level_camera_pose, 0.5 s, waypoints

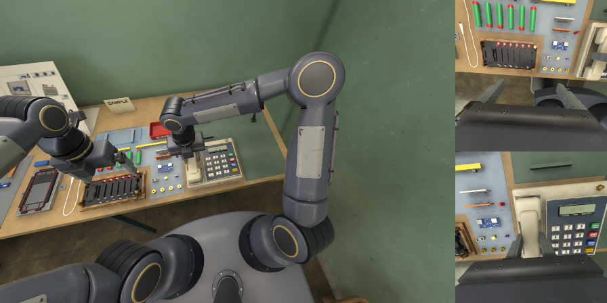R -130 531 309, 0 100 0, 98 0 22, 34. L -325 429 199, 0 100 0, 98 0 20, 110. Base. Head -12 57. Camera 607, 0 84 54, 100 0 0
R468633327500600500598500522034 L419607300500600500598500520110 B500500500 E500500

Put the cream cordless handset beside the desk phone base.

R468635328500600500598500522030
